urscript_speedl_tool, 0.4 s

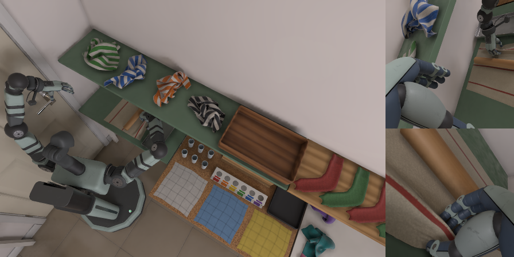R -255 1418 709, 0 100 1, -85 -1 53, 26, tips 12 16 104, 18 56 106, 3 54 105, -11 54 102. L -599 969 616, -4 100 7, -87 0 -50, 81, tips 13 10 103, 18 -89 104, 3 -90 105, -11 -90 102. Base. Camera 1431, 5 91 42, 100 -6 0

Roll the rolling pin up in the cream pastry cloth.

speedl(in_tool([0.001, 0.012, -0.002, 0.00, 0.00, 0.00]), a=5) # right
rq_move(222) # right
set_thumb([0.001, 0.015, 0.000]) # right
set_index([0.000, -0.017, 0.001]) # right
set_middle([0.000, -0.016, 0.000]) # right
set_ring([0.000, -0.015, 0.000]) # right
speedl(in_tool([-0.001, 0.000, 0.000, 0.00, 0.00, 0.00]), a=5) # left
rq_move(0) # left
set_thumb([0.000, 0.000, 0.000]) # left
set_index([0.000, 0.000, 0.000]) # left
set_middle([0.000, 0.000, 0.000]) # left
set_ring([0.000, 0.000, 0.000]) # left
set_base([0.000, 0.000, 0.000])
